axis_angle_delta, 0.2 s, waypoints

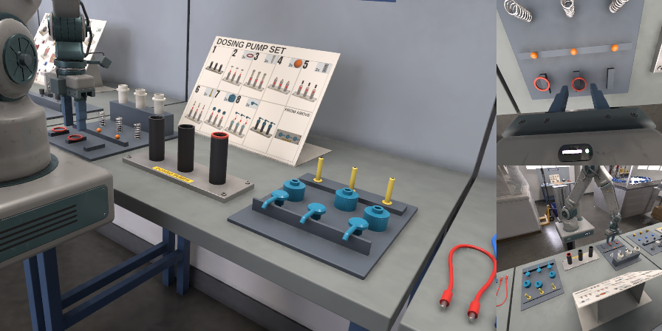R 361 265 48, 0 0 -100, -2 -100 0, 43. Base. Camera -199 -610 339, 78 51 -36, 57 -82 8

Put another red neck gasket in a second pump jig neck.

position: -0.1 0.0 -2.0
base: 0.0 0.0 0.0
